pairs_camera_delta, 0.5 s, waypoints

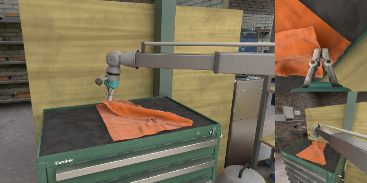R -137 35 987, -19 93 31, -86 -32 41, 2. Camera 1306, 0 -97 -25

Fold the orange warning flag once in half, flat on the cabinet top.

position x=-32 y=-25 z=+51 rotation rx=-3.8 ry=+22.3 rz=+18.7 grip=-1
